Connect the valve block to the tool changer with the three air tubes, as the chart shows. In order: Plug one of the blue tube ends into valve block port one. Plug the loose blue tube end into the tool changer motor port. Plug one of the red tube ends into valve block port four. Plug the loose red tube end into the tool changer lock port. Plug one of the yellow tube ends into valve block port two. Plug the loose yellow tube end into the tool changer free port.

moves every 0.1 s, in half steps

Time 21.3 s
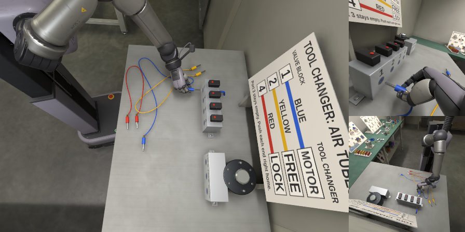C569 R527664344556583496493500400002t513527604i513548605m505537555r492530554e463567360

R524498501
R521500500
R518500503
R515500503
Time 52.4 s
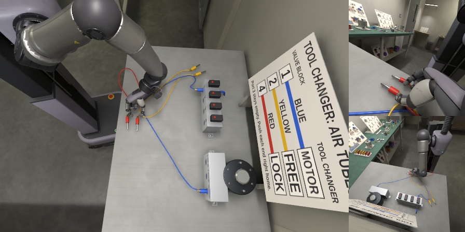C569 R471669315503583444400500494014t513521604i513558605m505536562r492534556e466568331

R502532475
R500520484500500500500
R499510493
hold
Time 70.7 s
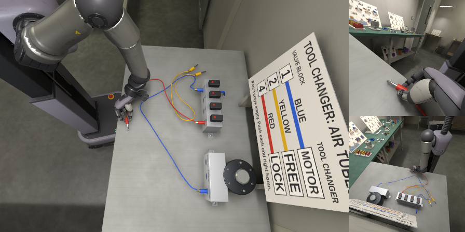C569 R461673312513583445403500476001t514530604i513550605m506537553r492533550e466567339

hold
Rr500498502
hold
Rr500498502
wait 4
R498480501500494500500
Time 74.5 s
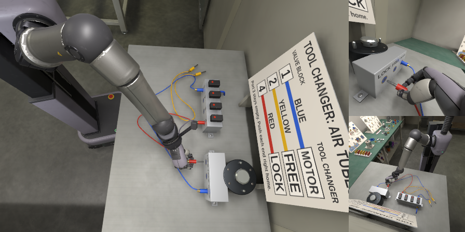C569 R526663269555583498498500400001t514530604i513550605m506537553r492529554e463569318

R523500502
R517500501
R516500500
R514500501
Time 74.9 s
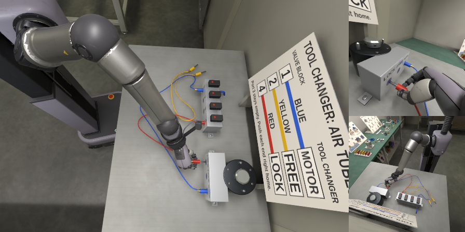C569 R529664269555583499498500400001t514530604i513550605m506537553r492529554e465571320

R514498501
R514498501
R517498501
R518498503
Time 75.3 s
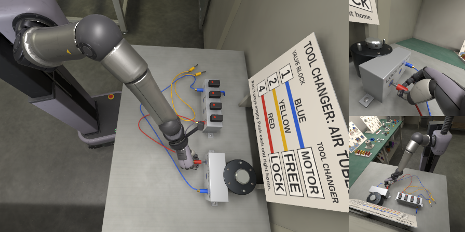C569 R531664268555583498497500400001t513530604i513551605m506537553r492529554e467573322

R515498503
hold
hold
hold
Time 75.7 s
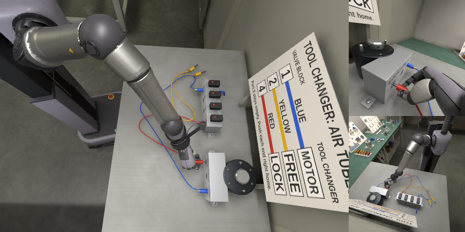C569 R532664268555583498497500400001t513530604i513551605m506537553r492529554e468574323

hold
R497500503t501510497i501491497r500499501
R486500502t501500500i500499500r500500499
R472500501t500498500i500501500r500500499
R463500500t500497500i500502500r500501500
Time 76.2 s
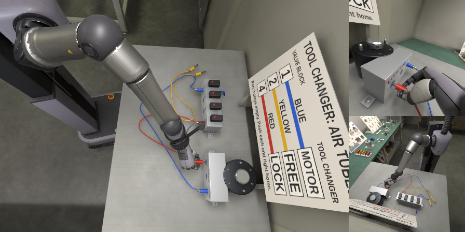C569 R531664269555583498498500400004t514528605i513552606m506537553r492529553e467573321

R467498502i500502500
hold
R491498502t500499500i500500499m500500502r500501500
Ri500499500m500500505r500502501
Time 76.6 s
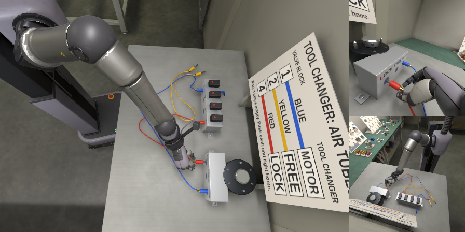C569 R527664268555583499498500400006t513526604i513554605m506537553r492530554e464570318

Rt500499500i499500500m500499504r500503501
Ri500500501m499500506
Rt499504500i500496500m499500506r500502501
Ri501494500
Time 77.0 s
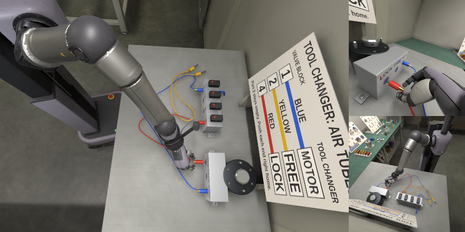C569 R527664268555583499498500400006t513526604i513553606m505536560r492533555e464570318

Rt500505500i501493500
Rt500505500i501494500
Rt500505500i501494500
R500500500t500506499i500499499
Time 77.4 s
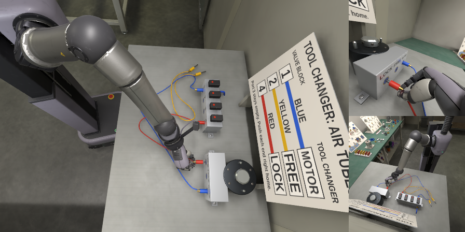C569 R527664268555583498498500400000t512530605i514548607m505536562r492534556e464570318

Rt500507499i500499499
Ri500497499
R501500502t501512496i502486495m500500499r500500499
Rt503520492i504478491m500500497r500500497
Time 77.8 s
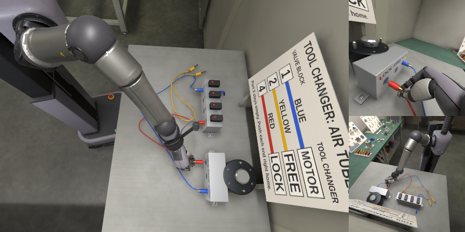C569 R527664268555583498498500400000t512530605i514545606m505536562r492534555e464571318

R504500502t503525489i505474488
R510500505m500500497
R515498505m500500497r500500498
R521498506r500500498
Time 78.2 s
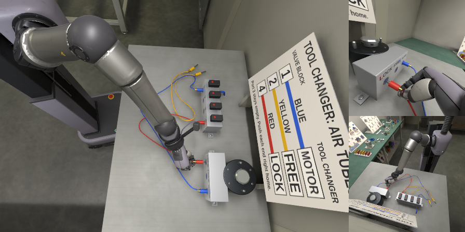C569 R528664268555583498497500400000t512531605i514544606m505537558r492534552e465571319

R526500506m500500497r500500498
R532500507r500500498
R535500507500498500500
R536500509m501500498r500500498
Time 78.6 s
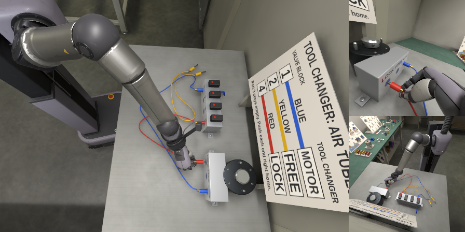C569 R529664268555584498497500400000t508531605i514544606m505537556r492534550e466572321

R539502509
R533502508
R528500508m500501498r499501499
hold
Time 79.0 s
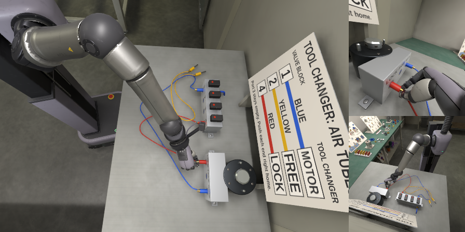C569 R531664268555584498497500400000t508531605i514545606m506537553r492534548e468574324

hold
hold
Rr500501499
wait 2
R516502507
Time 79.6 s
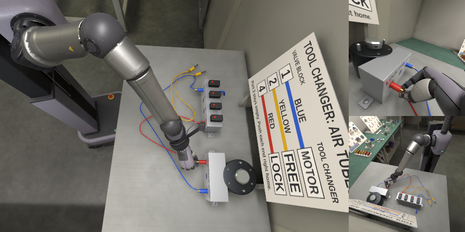C569 R531664268554584498497500400000t508531605i514545606m506538553r491536547e469575325

R505502506
R494502505
R484502503
R483502504
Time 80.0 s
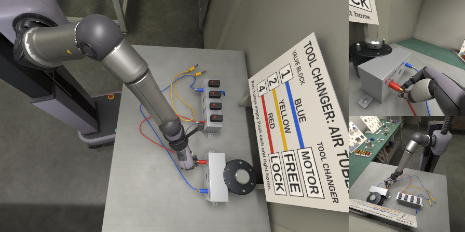C569 R531664268555583498497500400000t510531605i514544606m506538553r491536547e467573322

hold
hold
hold
hold
hold
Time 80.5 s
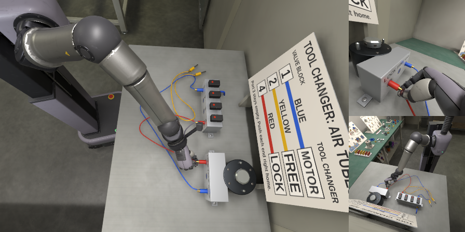C569 R530664268555583499498500400000t513531605i514544606m506538553r491536547e465572320

R494498502r500501500
R494494502t502517493i503484493m500500502r500500502
R487478503t500502498i500502500m500500505r500498505
R477458507t499491499i499511499m500499509r500499505
R463436524500494500500t499489499i499514499r500499505
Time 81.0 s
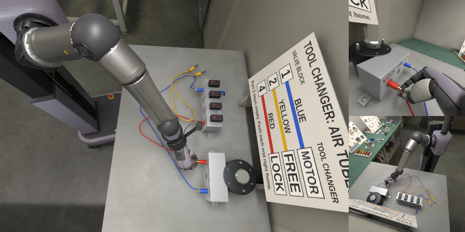C569 R529663268555584499498500400001t514529605i514547606m506537558r491534551e465570321

R456422550500490497500t498489499i499513499m500500502r500499504
R467442594500484497500t499495500i499506500m499500502
R486472632500480497500t500499500
R501494662500478497500
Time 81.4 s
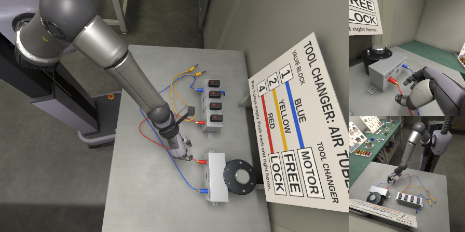C569 R524653279556583503505500400016t512520604i512559605m505536562r491533555e457559323

R507504675500478497500i500499500
R507508681500476497500
R507508681502476499500
R507510681502476499500
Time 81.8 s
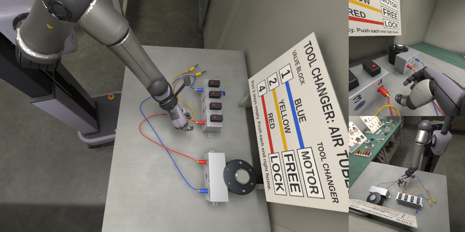C569 R525654303557582508515500401015t512520604i513559605m505536562r491533555e457557333

R508510682502476499500
R508510682500476497500
R508510682500476497500
R508510682500478497500
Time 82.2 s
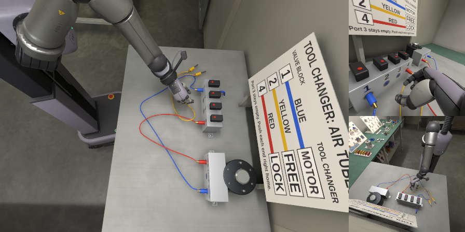C569 R526656335556581517529500404015t512520604i513558605m505536562r491533555e458557347

R510512678502478499500
R514526661502480499500
R520540635502482499500
R522548594
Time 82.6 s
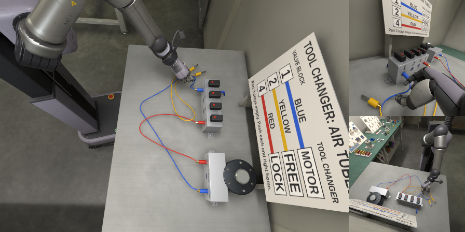C569 R528659360554581523539500408015t512520604i513558605m505536562r491533555e459562360

R521548558502492499500
R513534528
hold
hold
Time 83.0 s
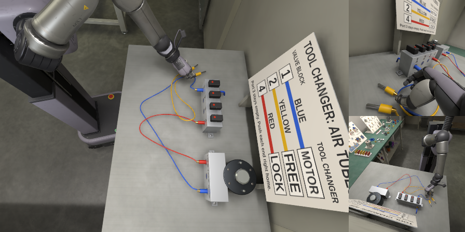C569 R531666368554580525542500409015t512520604i513558605m505536562r491533555e462568363

hold
hold
R510508505
R518516509
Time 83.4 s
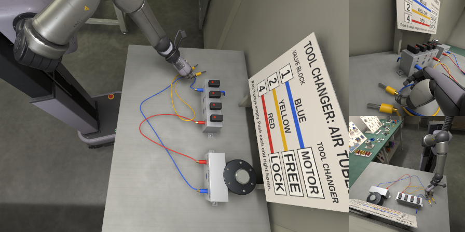C569 R532666368554580525542500409015t512520604i513558605m505536562r491533555e462568364

R529528512
R533534514
R530534514
R522530510
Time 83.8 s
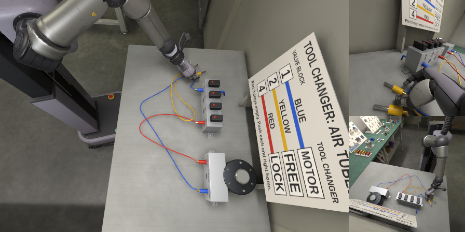C569 R537671370554580525542500409015t512520604i513558605m505536562r491533555e466574365

R514520507
hold
hold
hold
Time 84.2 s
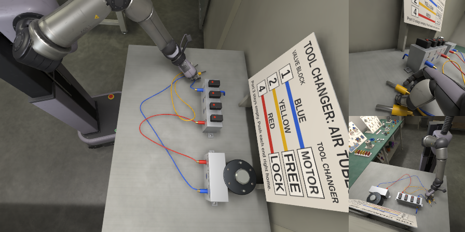C569 R538673371554580525542500409015t513520604i513558605m505536562r491533555e467577365

Rt500505499i501495499m500500499
Rt500508498i501492498m500500497r500500497
Rt500511498i501490498
R498500501t501513496i502487496m500500497
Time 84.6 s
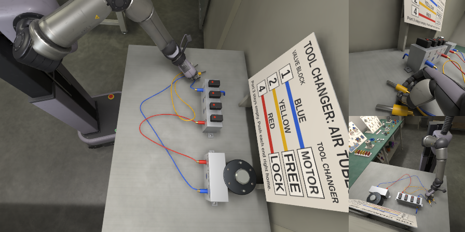C569 R538674371554580525542500409003t513528603i514551604m505536559r491533552e467577365

R498498501t501513496i502487496m501500497r500500498
Rr500500498
Rt501513496i501487495m500500497r500500498
Rr500501498
